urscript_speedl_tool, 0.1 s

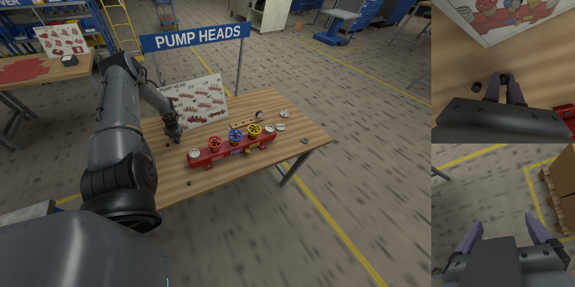R 239 746 -238, 46 88 13, 26 0 -96, 94. L -246 757 620, 0 100 0, 99 0 -13, 19. Base. Head 75 52. Camera 1594, 0 78 62, 100 0 0

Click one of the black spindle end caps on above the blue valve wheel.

speedl(in_tool([0.000, 0.000, 0.000, 0.00, 0.00, 0.00]), a=5) # right
rq_move(0) # right
speedl(in_tool([0.002, 0.025, -0.115, 0.00, 0.00, 0.00]), a=5) # left
rq_move(255) # left
set_base([0.000, 0.000, 0.00])
set_head([0.00, 0.00])
